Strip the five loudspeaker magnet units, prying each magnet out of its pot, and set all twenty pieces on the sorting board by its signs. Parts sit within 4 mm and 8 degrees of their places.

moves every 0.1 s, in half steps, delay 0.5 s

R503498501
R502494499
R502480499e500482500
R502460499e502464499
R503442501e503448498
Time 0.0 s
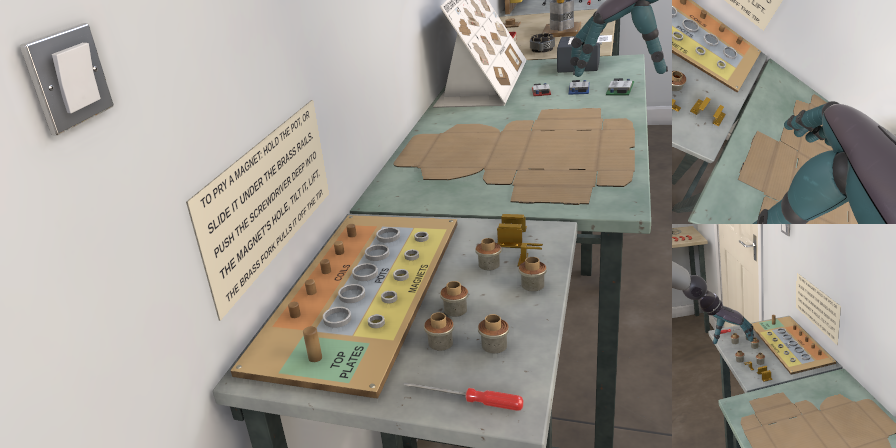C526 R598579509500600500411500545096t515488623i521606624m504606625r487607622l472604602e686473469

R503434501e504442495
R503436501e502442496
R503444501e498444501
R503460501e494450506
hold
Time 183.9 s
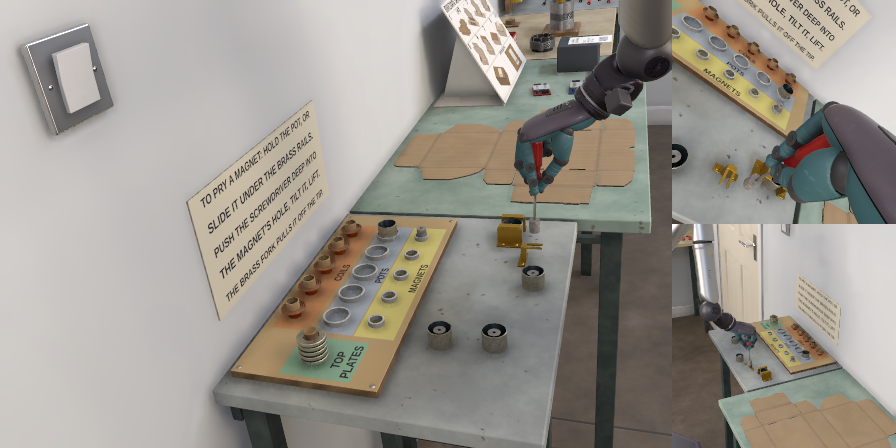C526 R563614481487599505408486536000t517545623i525551626m506547623r489543556l478542551e580484449

R479504507
R484504504m500494497
R492506502t503510496i498494498m501497498
R498506501t501504499i499499500m500499500
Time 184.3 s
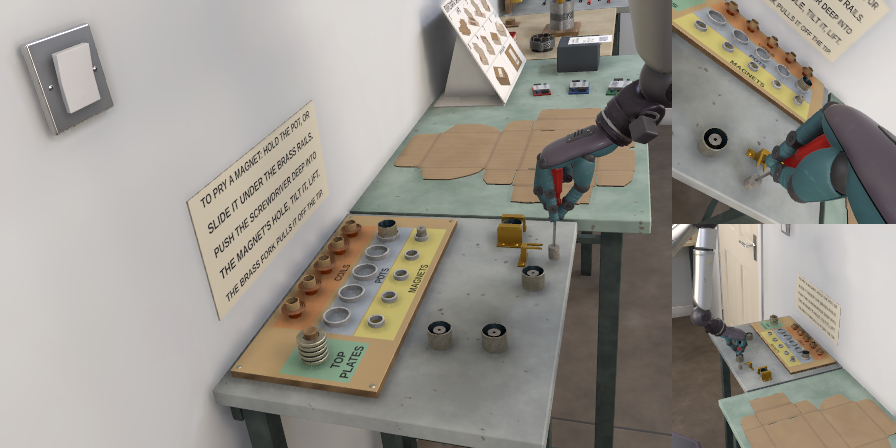C526 R564622476487599504408487536000t517545623i525551626m506547623r489543556l478542551e575491453

Rt500499500i500502501m500501500
Rt500497500i501504501m499503500
Rt500495500i501505501m500505500
Rt500482501i499520499m500516501r500498503l501498503
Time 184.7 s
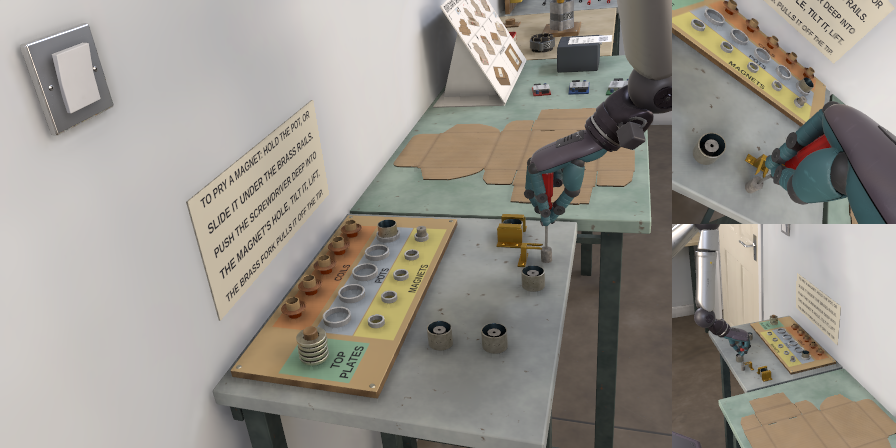C526 R561623477487599504408487536000t516544623i525549625m505546623r489543556l478542551e574492452

Rt499484502i498523499m501521501r501497504l501497504
Rt499488501i499515498m501524501r500498506l500499504
Rt500495500i499504499m502511500l500499502
Rt500498500i499497500m502501501l500500502
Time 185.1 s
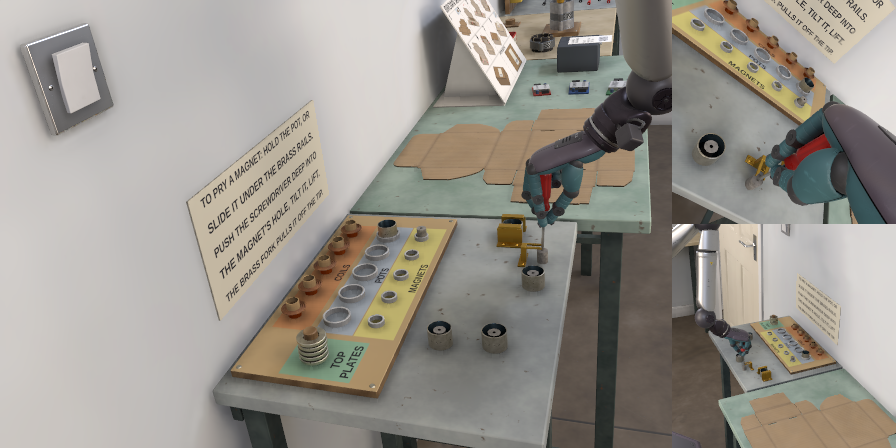C526 R561623478487599504408487536000t516541623i526553626m504549623r489543556l478542551e574492452

R503500498r500500502
R500486500500500493500r500500502l501500502
R497472502501502486500r500500502
R493460504502502483500r500500502l501500502
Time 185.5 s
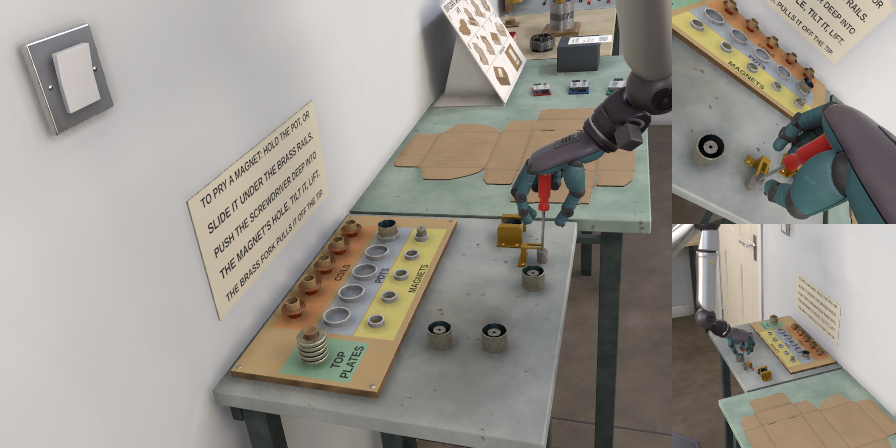C526 R561623478487599504408486536032t515526624i524572625m505573624r490540562l478540555e574492452

R490458503503500482500r500500502l500500502
R495468503502500487500
hold
R501492502
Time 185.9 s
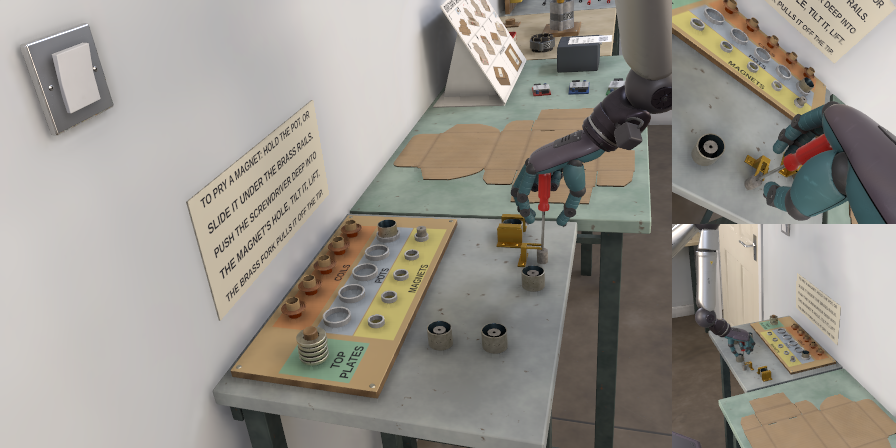C526 R561621478490599504407489536030t515525624i523569625m506570625r490540564l478540557e574490450

hold
hold
hold
R504502495503500505500
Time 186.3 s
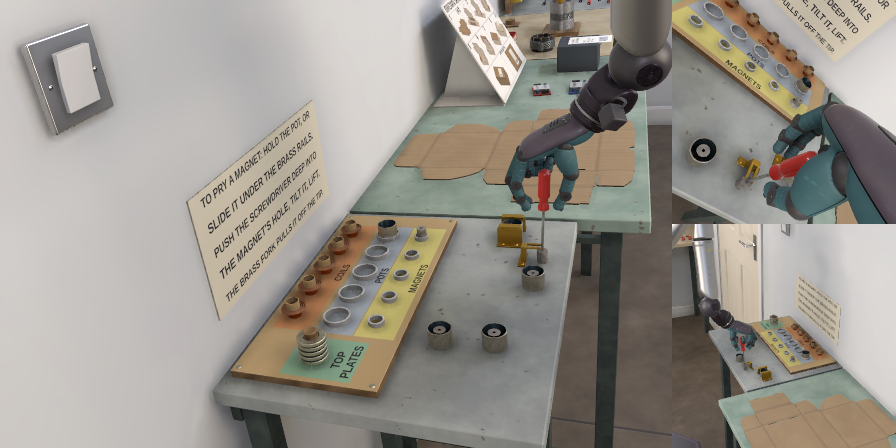C526 R560616478498600505407496536030t515525624i523569625m506570625r490540566l478540559e576483443

R506502494506500510500t500505500i500495500m500495500
R507502496
R506500499504500507500t500505500i500495500m500495500
R504500500t500504500i500495500m500495500
Rt500504500i500495500m500495500
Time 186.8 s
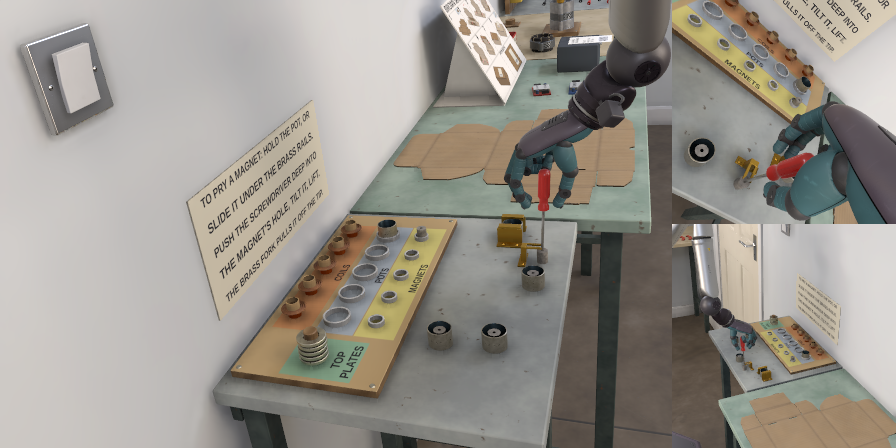C526 R560616478498600506407496536030t515525624i523569625m506570625r490540566l478540559e576482443

Rt500504500i500495500m500495500
Rt500504500i500495500m500495500
Rt500502500i500495500m500495500
Rt501513496i499495498m500494497r500500499l501500499
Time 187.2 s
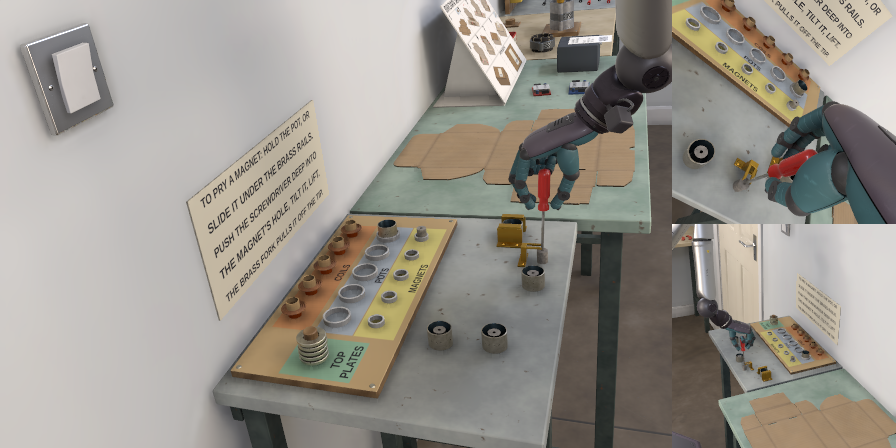C526 R560616478493599508407491536018t515530624i523563625m506564625r490540566l478540559e576484444

Rt502526489i498490495m499489493r500500497l501500498
Rt503531486i498489494m499487492
R506498499t502521492i499493497m499490495r500500497l501500497
R510498497t502519492i499492497m499489495r500500497
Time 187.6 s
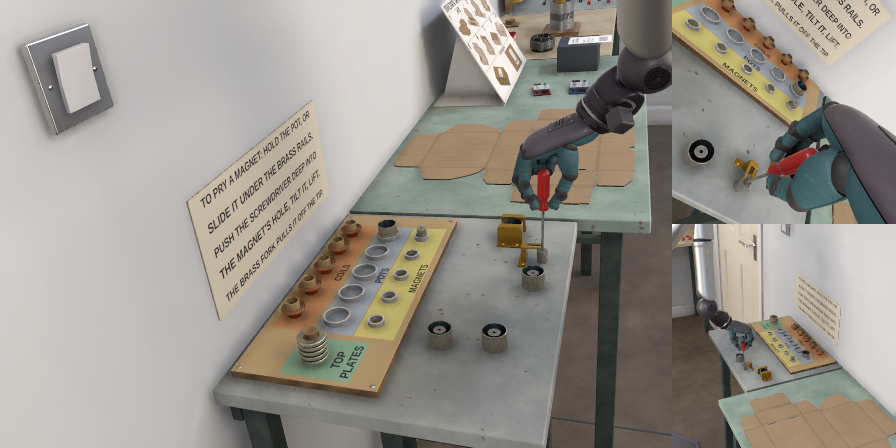C526 R560616478493599508407491536011t515533625i523558626m506559626r490540566l478540559e576484444

R508494498t502520492l501500498
R503492501r500500497l500500498
R491492505t502519492l500500498
R483494507
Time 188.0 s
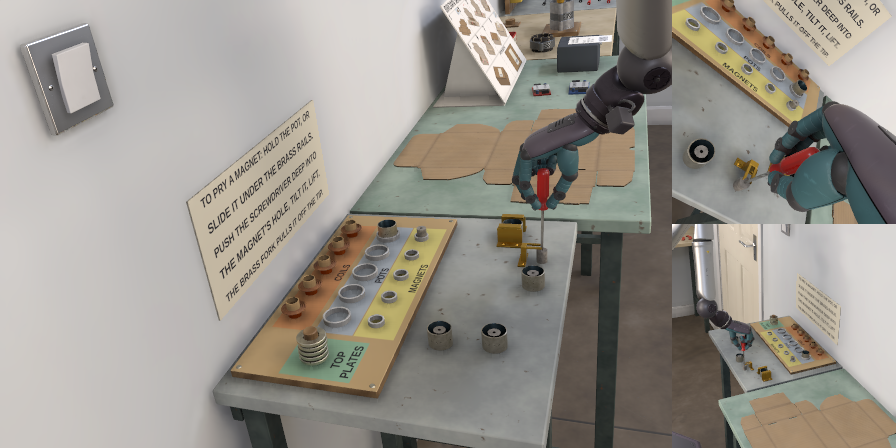C526 R560616478493599508407491536006t515536624i523556624m506559625r490540563l479540557e576484444

R484490504t502518493i498493497r500501497l500501498
R490486503
R498480501
R500478500t501521491i498491496m500487493r500501499l500501499
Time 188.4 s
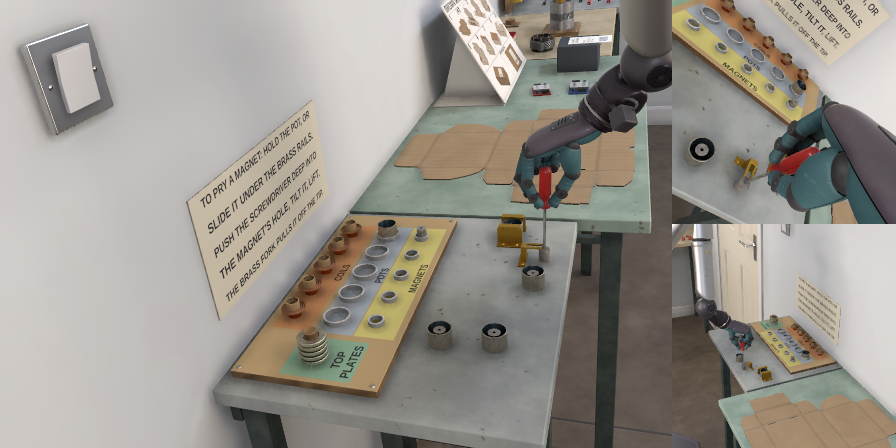C526 R561615478493599508407491536006t515536624i524556624m505559625r490540560l479540554e576483444

R502478499t501524489i498490496m500485492r500501499l500501499
Rt501526488i498490496m500483491
Rt501527487i498489496r500501499
Rt500521491i499492497m499485492
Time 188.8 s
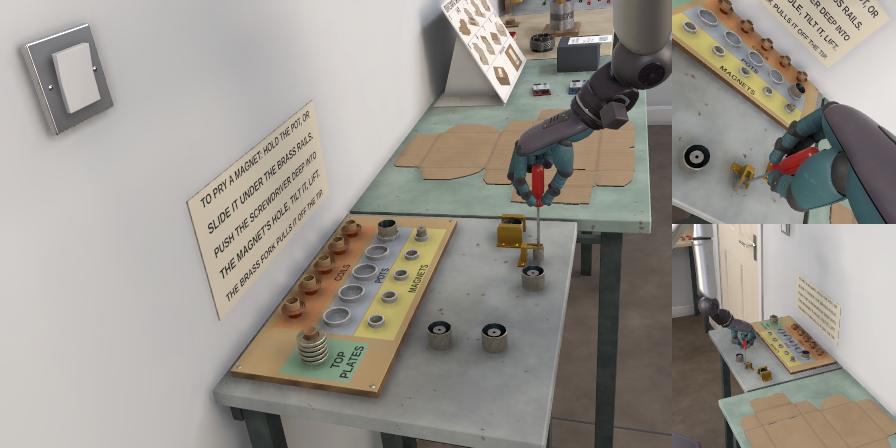C526 R559614479494599508407491536006t516537623i523556624m505560625r490541557l478541552e577482443

Rt499518493i499494498m498486493r499501499
Rt499517493i499495498
R501488497t498514495i499497499m500490495
R500468496t498512496i499499500m500491496
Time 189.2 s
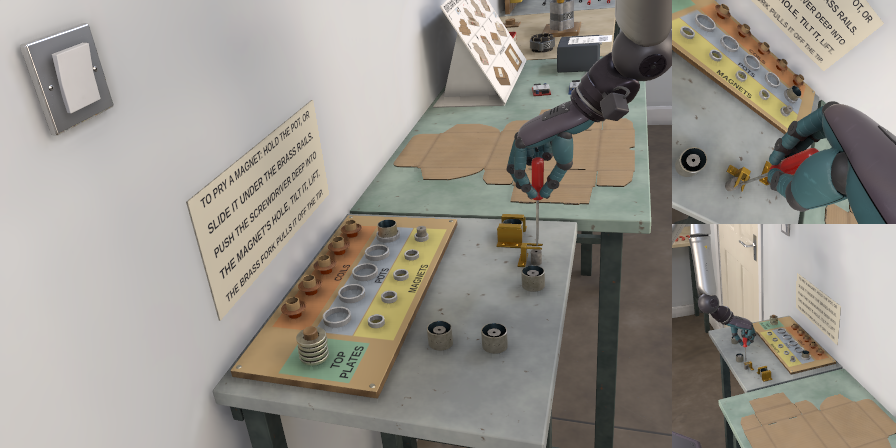C526 R559612479493599508407491536004t517538623i523555624m507560625r490542557l478542551e578480442

R489458476t498510497
R472464447t498509497i499499500
R454478416
R443490397499500498500t498508497i500499500
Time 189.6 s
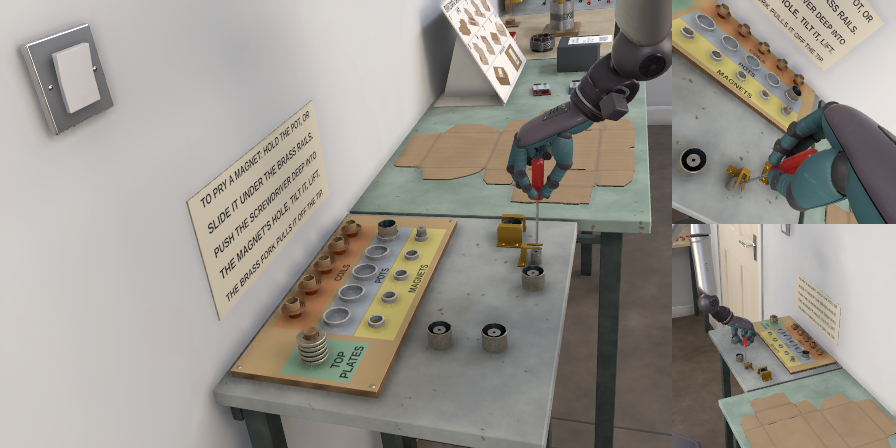C526 R559612479493599508407491536004t517538623i524554624m505560625r490543556l478542551e578480442

R440494387e476486410
R439496385i500500499
R439496385
R439496385t498508498i500501500
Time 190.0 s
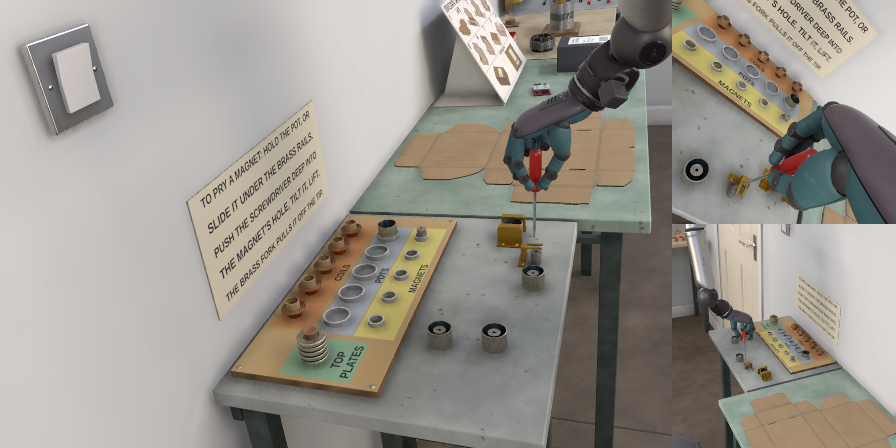C526 R555606472493599508407491536005t516537624i523555624m506560625r489543556l478542551e581474434

R440496387499500498500
R440496387
R446496397t498508497
R456496415
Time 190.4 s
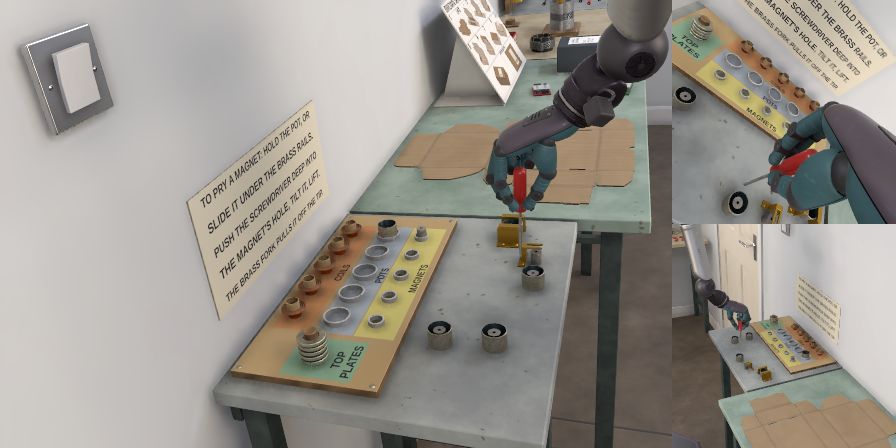C526 R545606454494600508407492536006t516536624i523555624m506560625r489543556l478542551e577472420

R469496442
R484498468
Rt498510497i499499500
hold
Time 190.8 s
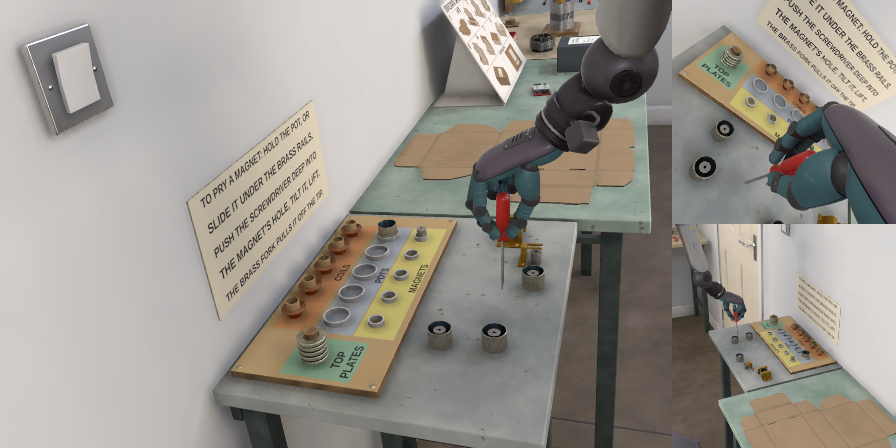C526 R535605436495600508407493536007t515536624i524556624m506560625r489543556l478542551e576471404

hold
Ri500498499m500490495
Rt499511496
hold
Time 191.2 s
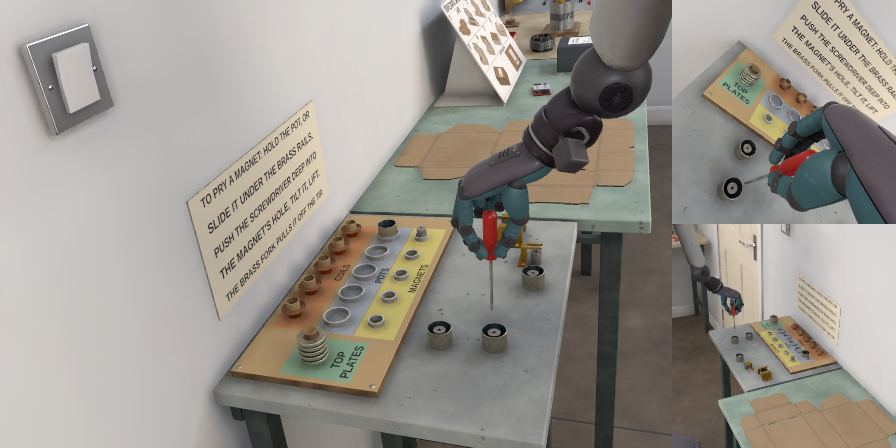C526 R531605429495600507407493536007t515536624i523556624m506559625r489543556l478542551e576471398

R504498502t499512496i500499500
R505498504
hold
hold
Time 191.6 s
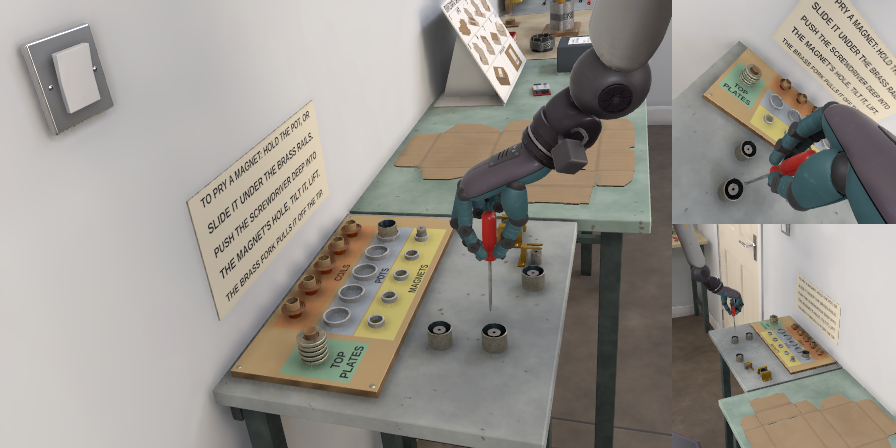C526 R531605429495600507407493536006t515536624i523555624m506559625r489543556l478542551e576471397

hold
R505502509494500501500t499513495m500489495
R506506515486500503500
R509510527476500507500
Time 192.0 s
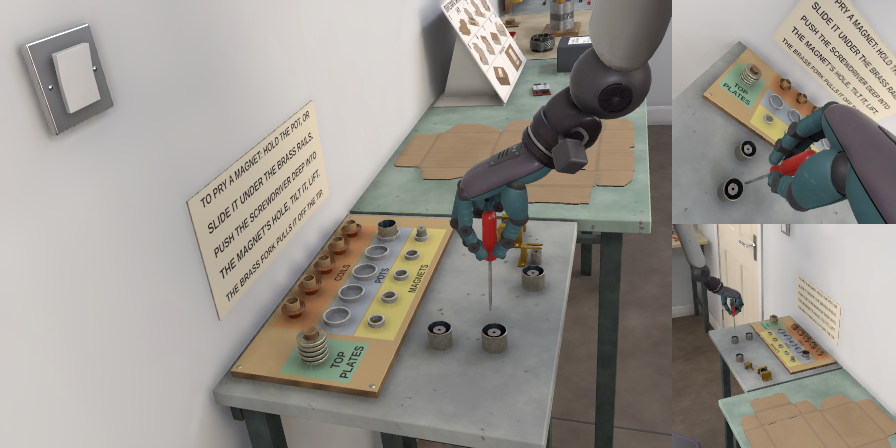C526 R531605429495600507407493536006t515536624i523555624m506559625r489543556l478542551e576471398

R510516538468500509500
R513520543460498511500
R513524548457498513500e508528655
R515524542459498512500
R514522536463500512500
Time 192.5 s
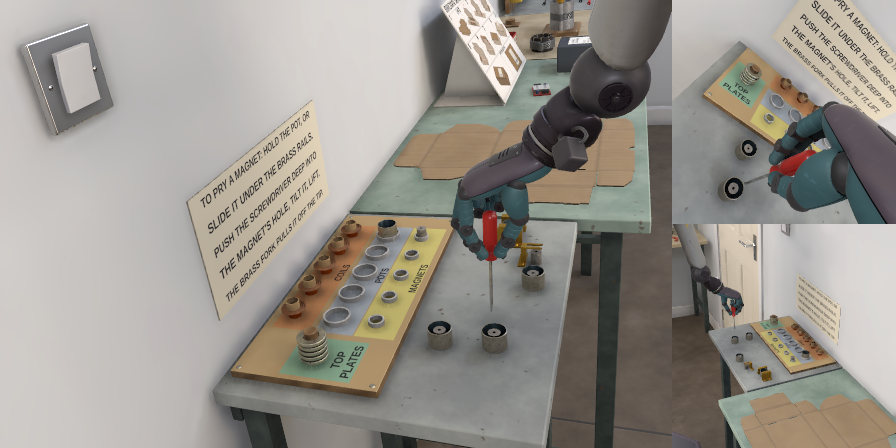C526 R531606430494600503407493536006t515536624i523555624m507559625r489543556l478542551e576471405

R511520528470500508500
R507514521478500506500
R505510513
hold
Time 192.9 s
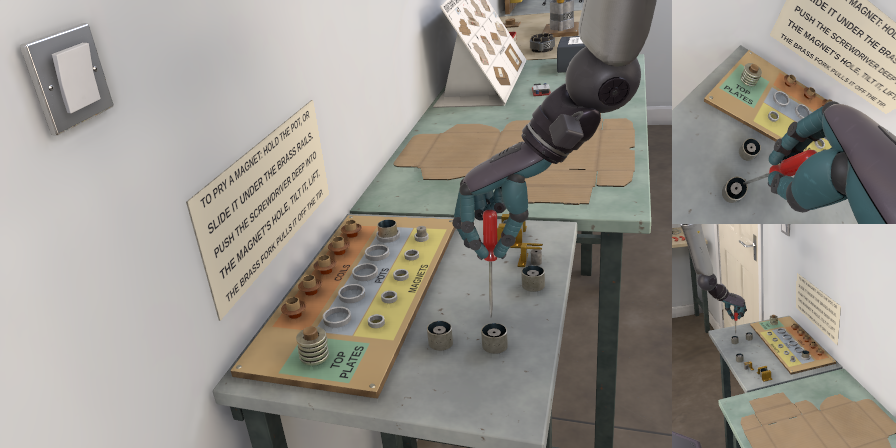C526 R532609436489598483407496537006t515536624i523555624m507559625r489543556l478542551e576475428

R504500502498500501500
hold
hold
hold
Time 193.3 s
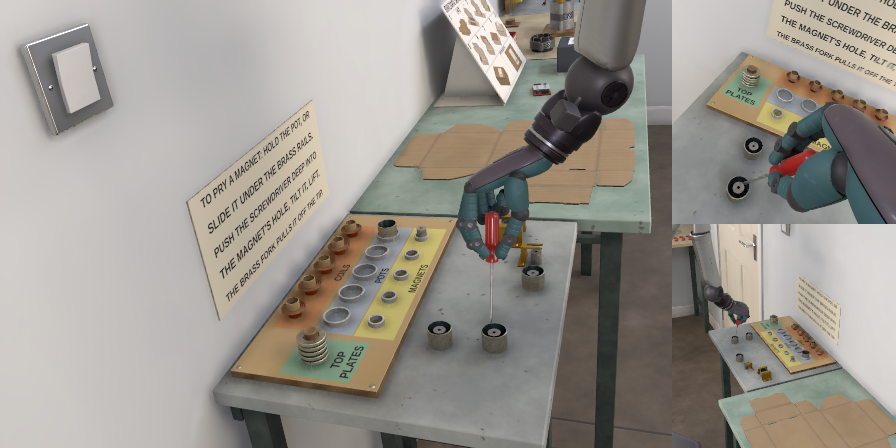C526 R533612440485593467407498537006t515536624i523555624m507559625r489543556l478542551e578479440

R506502487504500507500
R513504479509502511500t500513496
R519508473513504515500
R518506476513504515500
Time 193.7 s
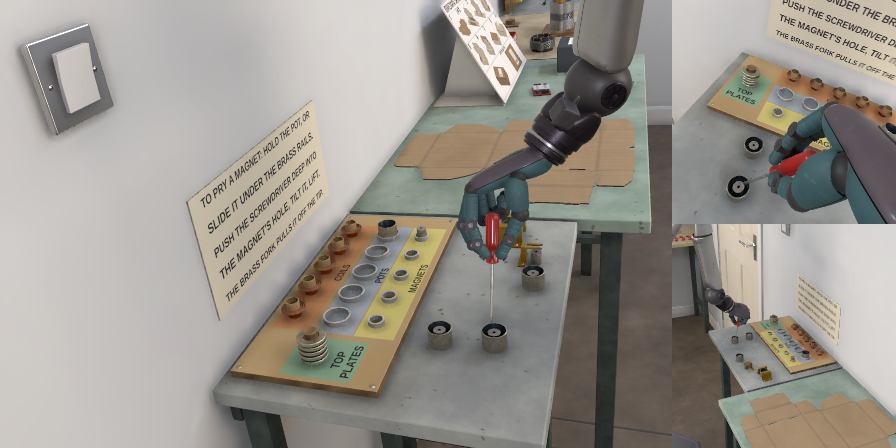C526 R534612441484593466407498537006t515536624i523555624m507559625r489543556l478542551e578480441

R514504485510504510500
R509502492506502506500
R503504498
R504506500
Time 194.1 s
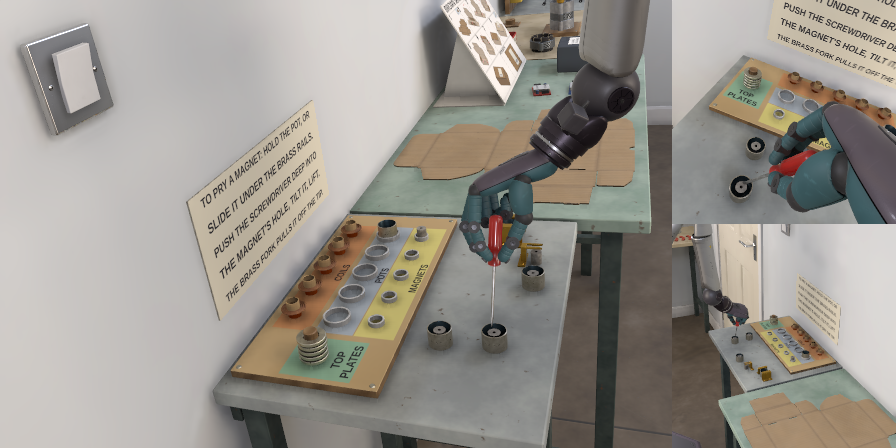C526 R534613439481593468408494538006t515536624i523555624m507559625r489543556l478542551e577481440

R504506502
R505504504m498488494
R506502506
R508500507
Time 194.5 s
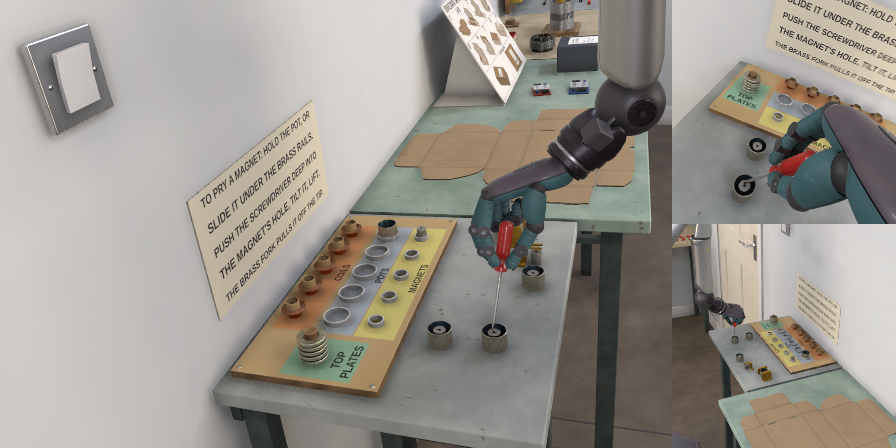C526 R536614436475593474409486539006t515536624i523555624m507559625r489543556l478542551e573483439

R505498504503500498500
R502496499508500493500
R493494488516500488500
R485494478522500483500
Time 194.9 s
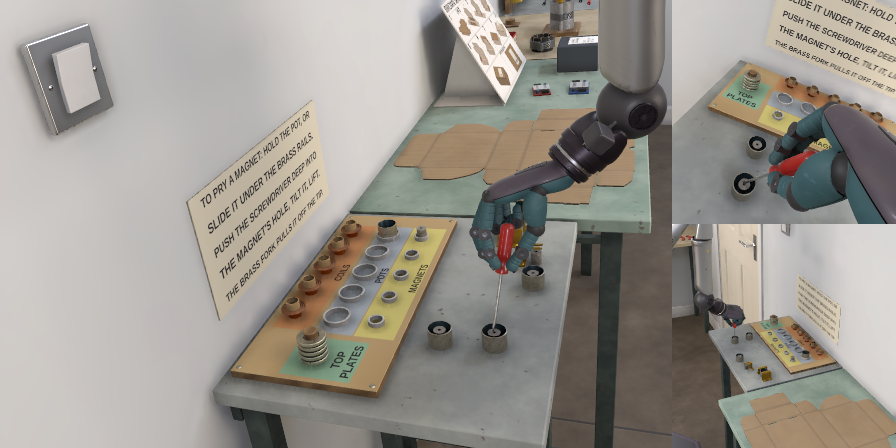C526 R536615437475593474409486539006t515536624i523555625m506559625r489543556l478542551e572484440

R480494470529500479500
R476496466533500477500
R475498461534500476500
R475502461534500476500
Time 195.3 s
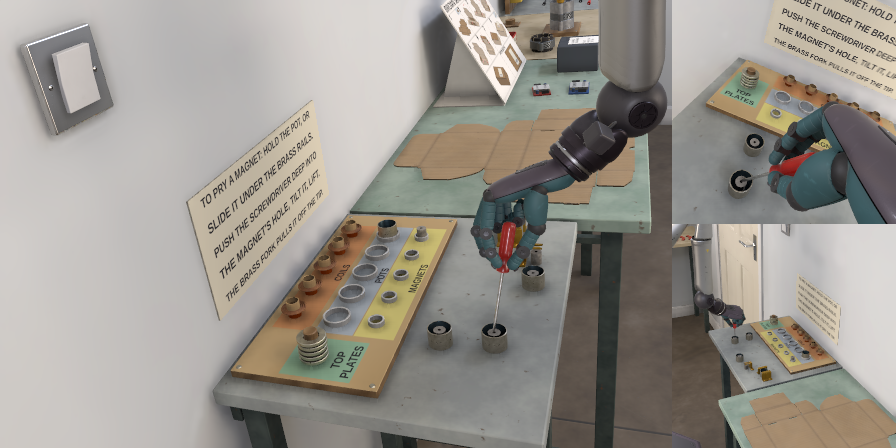C526 R536615437477595477409487538006t515536624i523555625m506559625r489543556l478542551e572483437

R483504470524500482500
R492504482
hold
hold
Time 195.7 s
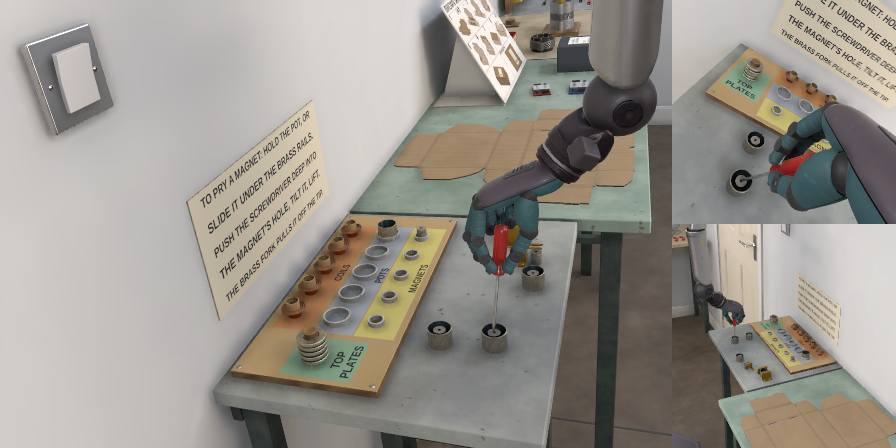C526 R533614433489599493407492537006t515536624i523555625m506559625r489543556l478542551e569478420

hold
hold
R503498501
R503490501
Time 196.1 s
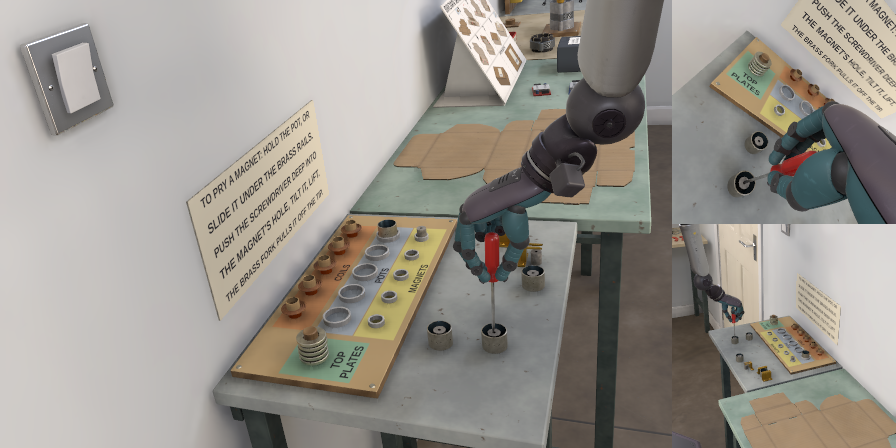C526 R531613429497600504407495536006t516536624i523555625m506559624r489543556l478542551e569477407

R501482502
R503478505497500502500
R509484516489500509500
R516492528478500515500
R523502540470500520500
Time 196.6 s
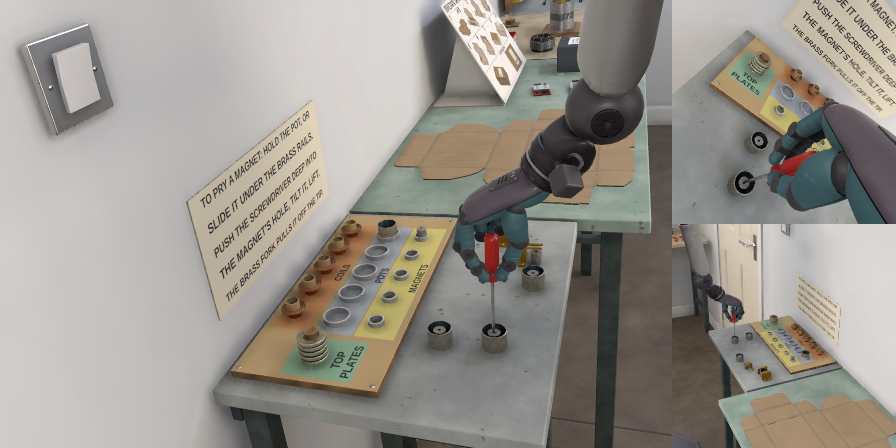C526 R531613429497600504407496536006t516536624i523555625m506559624r489543556l478542551e569477407

R525506543465500523500
R525508539466500522500
R522508534470500520500
R517508525477500516500t498513495m500489495
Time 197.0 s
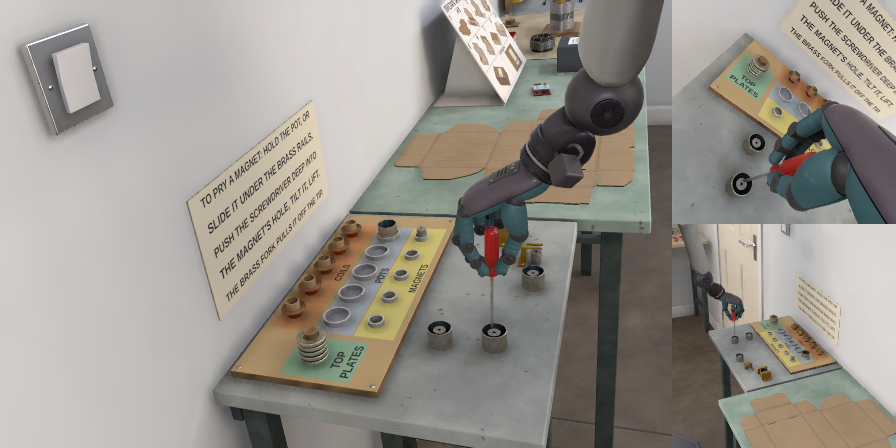C526 R531611430495600501407495536006t516536624i523555625m506559625r489543556l478542551e572475412

R514506520482500513500
R507504512489500509500
hold
hold
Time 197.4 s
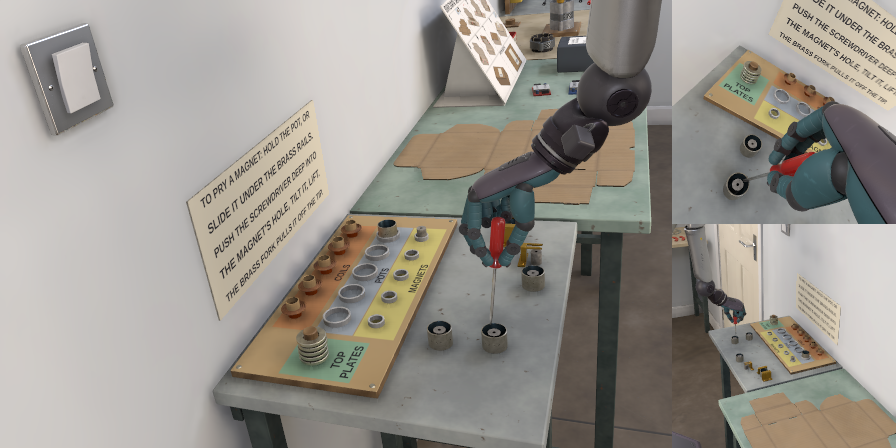C526 R534612436484597484408491537006t516536624i523555625m506559625r489543556l478542551e575478433

hold
R503498501
hold
hold
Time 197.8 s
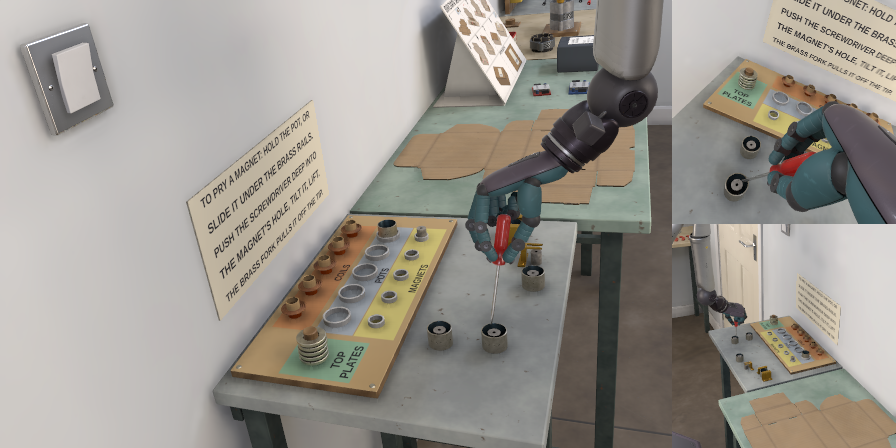C526 R536613439477594474408489538006t516536624i523555625m506559625r489543556l478542551e577481442

R506502490504500502500
R508504482507502505500
R511506475510502506500
R510506478512504505500
R510504485509502504500
hold
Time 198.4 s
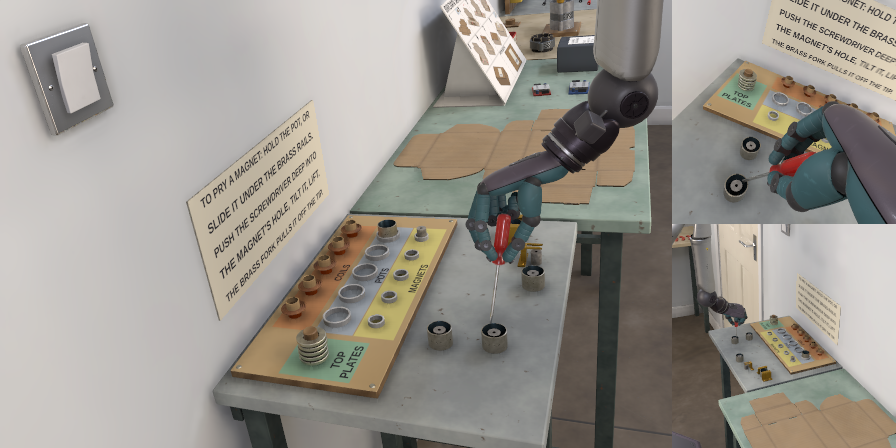C526 R536613439477594474408488538006t516536624i523555625m506559625r489543556l478542551e577481442

R505504497
R503506501
R504506502
R505504504
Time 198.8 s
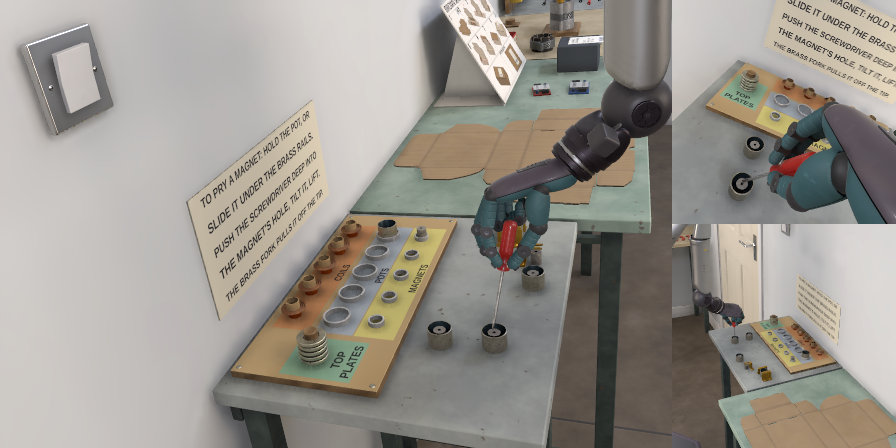C526 R537614436474594480409483539006t516536624i523555625m506559625r489543556l478542551e573483439

R508500507
R508500507t497513496i499500500
R506498503503500498500
R501498497506500494500
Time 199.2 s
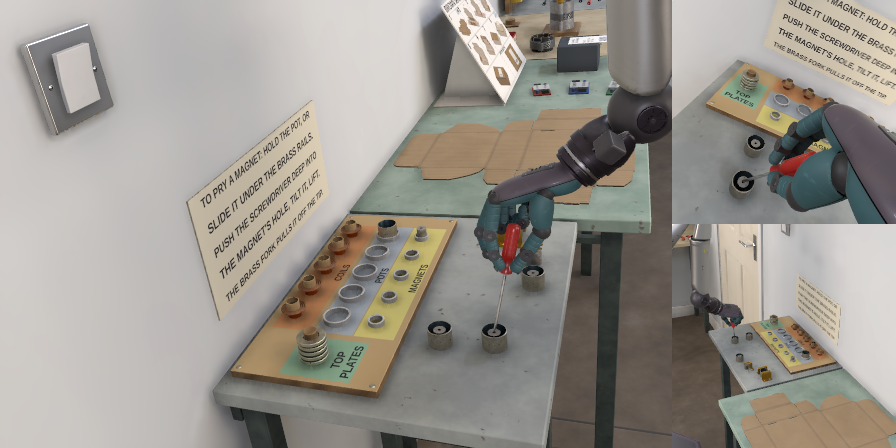C526 R537615435473594481409482539006t516536624i523555625m506559625r489543556l478542551e572485440

R491496489513500486500
R483494482520500479500
R474494475526500473500
R471494470529500470500
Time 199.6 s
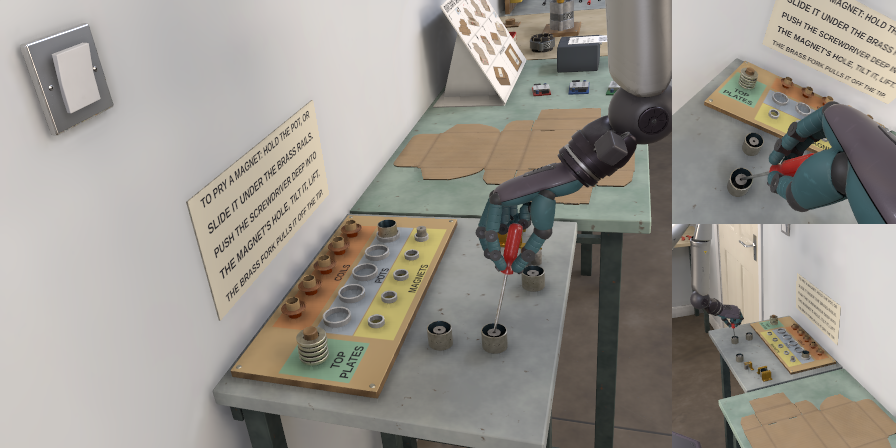C526 R538615436473594481410482539006t515536624i523556625m506559625r489543556l478542551e572485441

R468498468531500469500
R469502467529500470500
R478502473522500478500
hold
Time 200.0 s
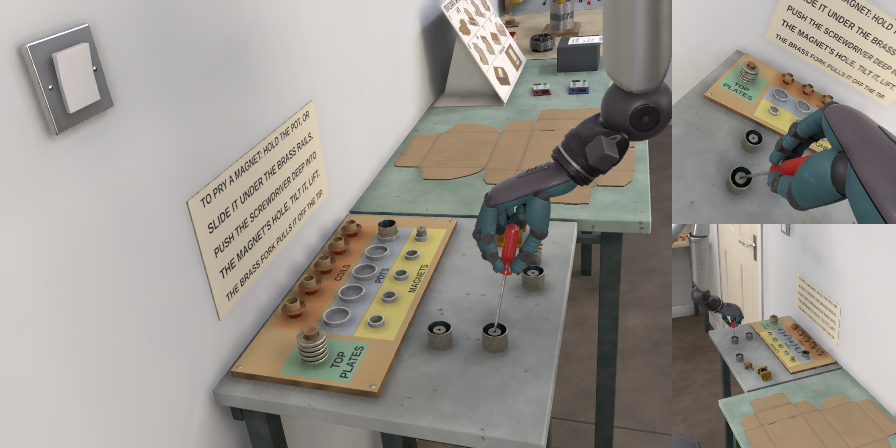C526 R536615435482598490408488537006t515536624i523556625m506559625r489543556l478542551e571481430

R497500495504500495500
hold
hold
hold
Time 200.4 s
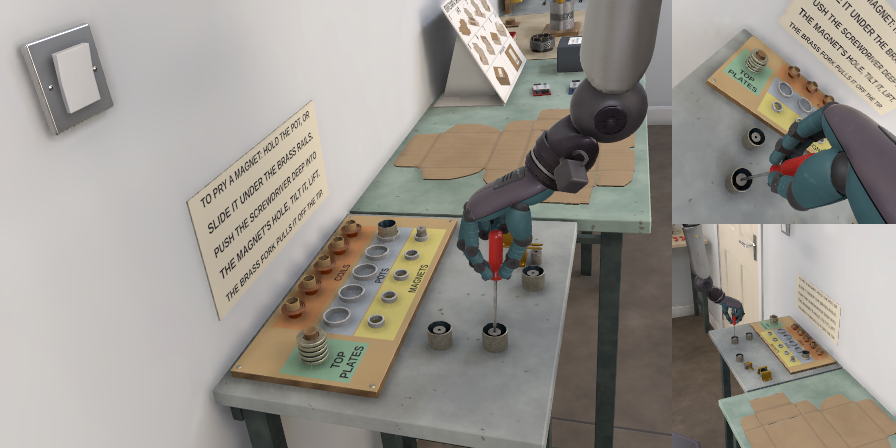C526 R532614430499600505407497536007t515536624i523556625m506559625r489543556l478542551e569477410

R502498499500496500500
R502500499502490499500
R503500498503482501500
R503500498503476501500
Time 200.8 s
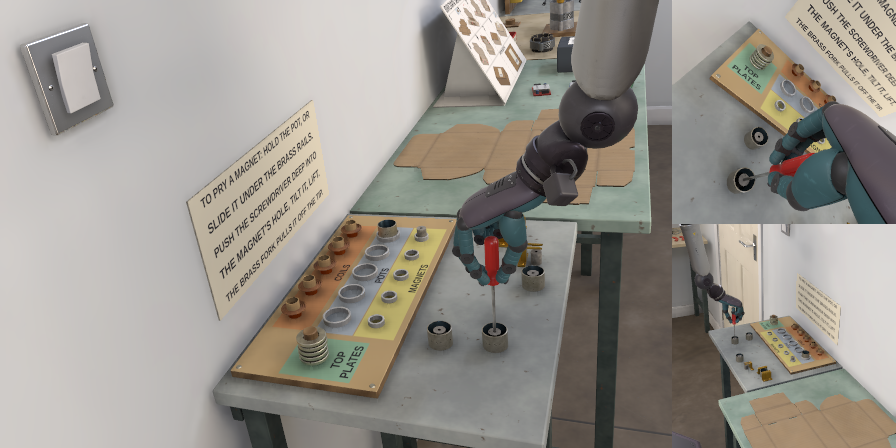C526 R531615430501600507407498536007t515536624i523556625m506559625r489543556l478542551e569477407

R503500498502472499500
R502500499502472499500
R502504499502480499500
R502508499t498510496m499492496
Rt499503499m500497499
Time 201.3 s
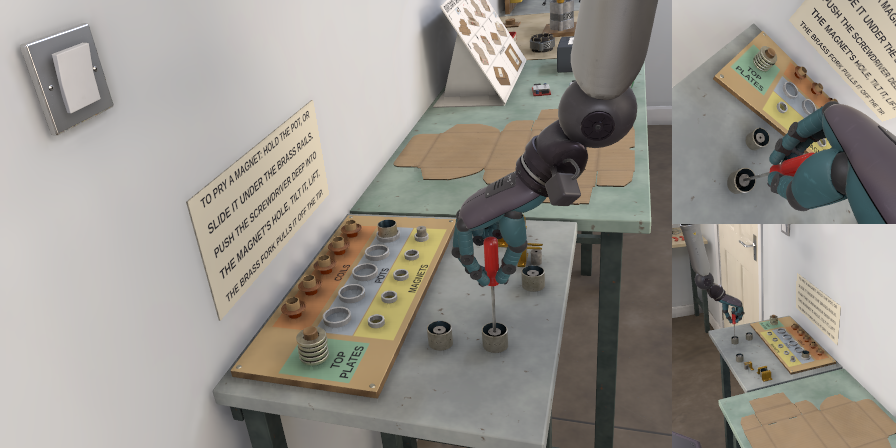C526 R531615429501600508405498530007t515536624i523556625m506559625r489543556l478542551e569477409

R503508501500498500500t500499500i500501500m500501500
Rt500497500i500504500m501503500
Rt500495500i500506500m500505500
Rt500483500i500518500m500517500r500500503l501498502
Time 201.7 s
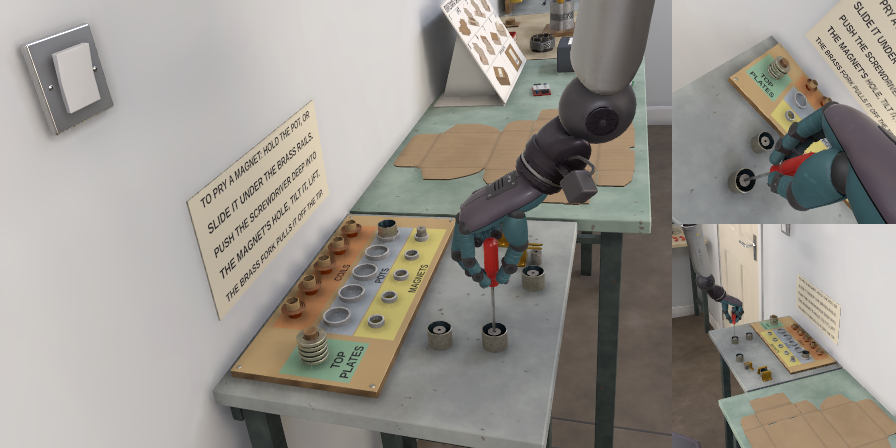C526 R531615429500600509401498517006t515536624i523556625m506559625r489543556l478542551e569477413

Rt500483500i501517500r500499504l501497503
Rt500488500m500511500r501498507l500499504
Ri501505500m500503500r500499504l500499503
Rr500500504
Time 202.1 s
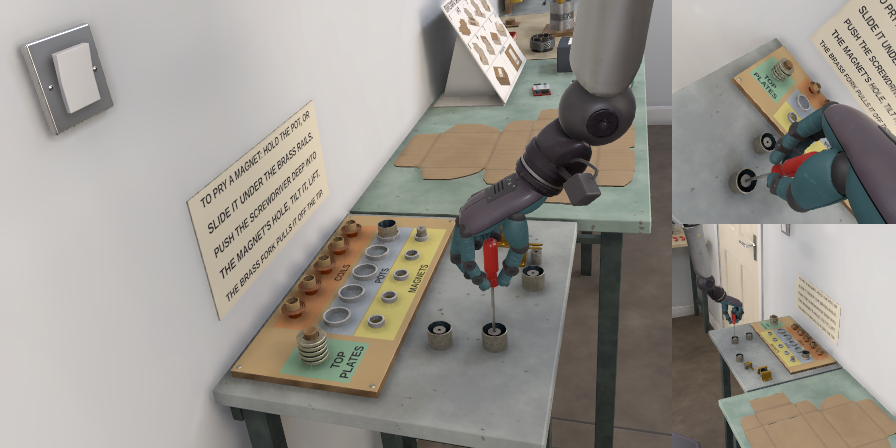C526 R531616429500600509401498516011t515533624i522558625m507561625r489543556l478542551e568478414

Rr500500502l501500502
Rr500500502l501500502
Rr500500502
Rl500500502
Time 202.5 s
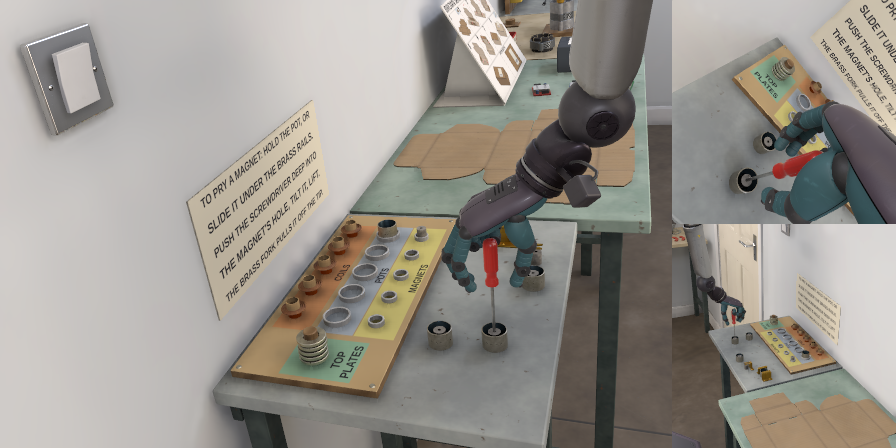C526 R531616429500600509401498516044t515517624i523575625m506577625r490541561l478539555e568478414

Rr500499501
Rr500499501l500500502
hold
R505490504t500505500i500496500m500496500
R504476511
R508468530i500496500m500496500
R511472556t500499500i500501500m500500501
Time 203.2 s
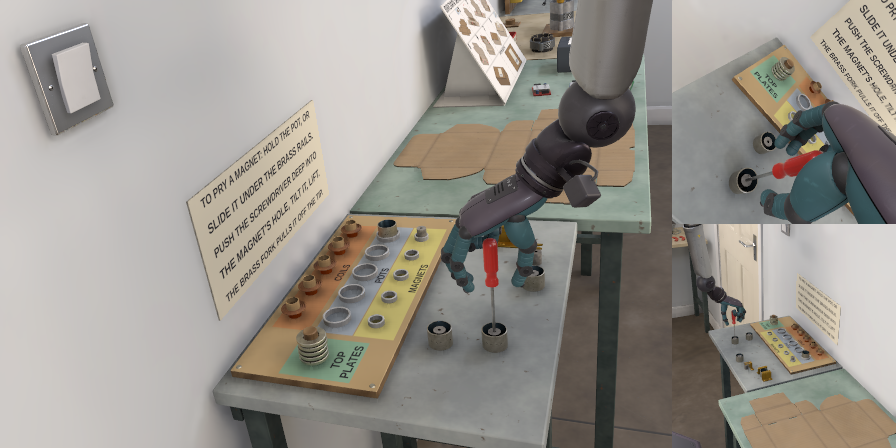C526 R531616429500600509401498516045t515517624i524576625m506577625r490540566l478539559e568478414

R515482570t500504500i500499500m500498500r500500499l500500499
R515490570t500502500i500498500m500497500r500501500l501500500
R512494553t500504499i500498500m500497499r500500499
Rt500501500m500499500r500500501l500500501
R505498513t500505499i500499500m500498499r500500499l500500499
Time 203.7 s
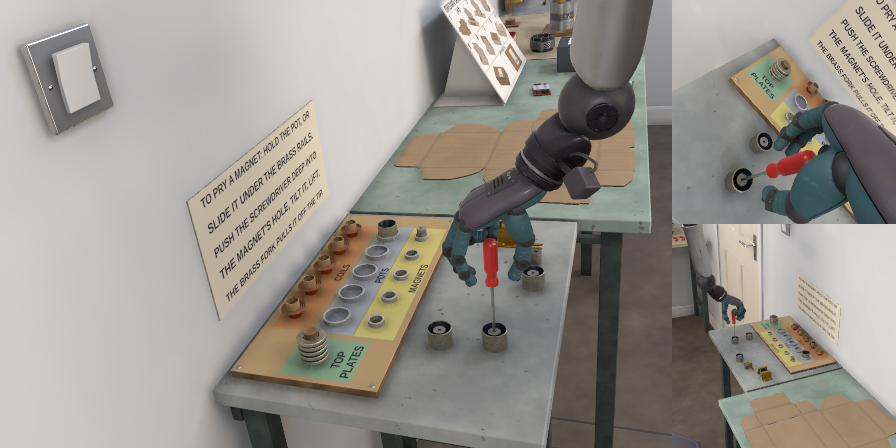C526 R531613431500600509401498516036t515521624i524572625m506573625r490540566l479539560e572475416

Rt500498500i500501500m500501500r500500501l500500501
Rt500504500i500498500m500498500r500500499l500500499
Rt500498501i500500501m500501501r500500501l500500501
R501498502
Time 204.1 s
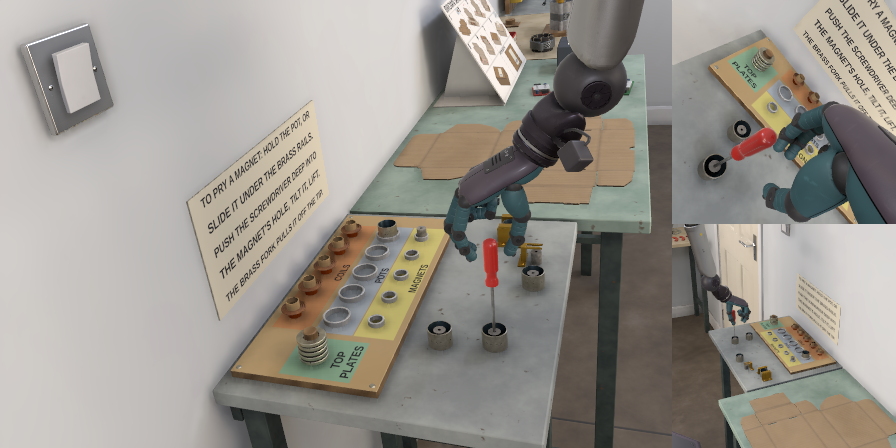C526 R533611442500600509401498516031t515524624i524571625m506570625r490540566l479539559e576474424

R500498504
R493498511504496502500e494504497
R483498523506490506500e489510501
R472498536510482510500e483516507
R462498550514474513500e479522516
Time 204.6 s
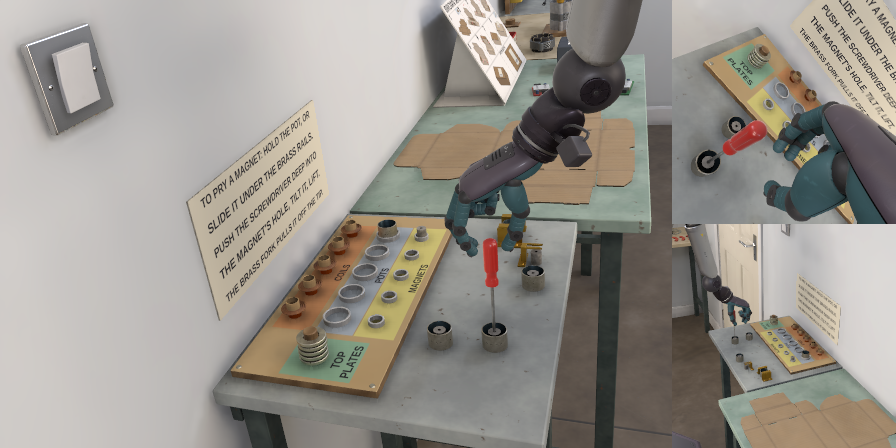C526 R533611443500600509401498516030t515525624i524570626m506570625r490540566l478539560e576474425

R457498562518468515500e474528524
R454500568519460517500e470534529
R458504572522454518500e468542532
R466508570521446516500e466548538
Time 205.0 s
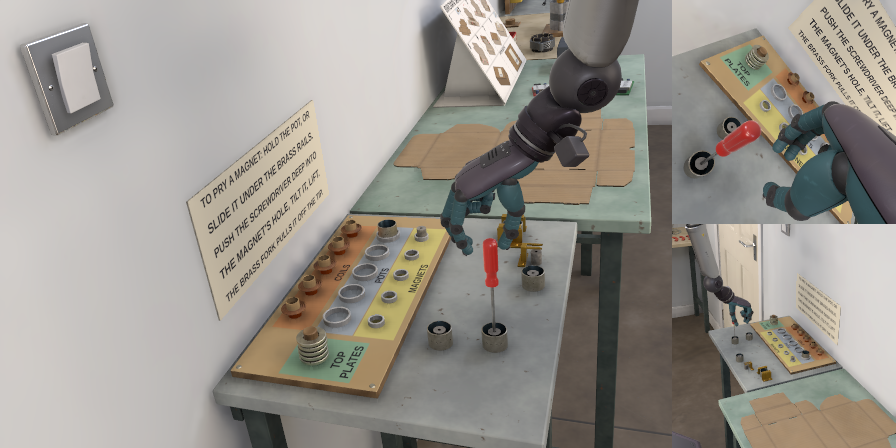C526 R531611446497599512401496511031t515524624i524570626m506570625r490540566l478539560e575475425

R481514568519440512500e466552540
R499520563515434505500e467554544
R521528557511430499500e470558545
R542536550508428491500e472560544
